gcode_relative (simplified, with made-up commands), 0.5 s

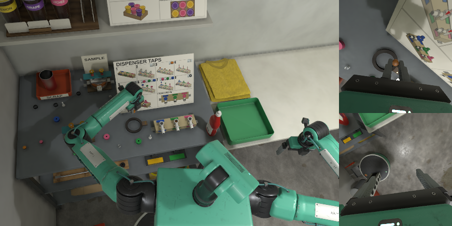R 308 -464 340, 0 0 -100, 0 -100 0, 110. L 647 282 91, 4 1 -100, 68 -73 2, 17. Base. Camera -196 209 1453, 52 -8 -85, 0 -100 10

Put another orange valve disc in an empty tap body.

T1 G91 G1 X0.0 Y-0.3 Z-0.1
T2 G91 G1 X-9.3 Y-115.0 Z9.3 A0.0 B-1.1 C0.1 S14.4
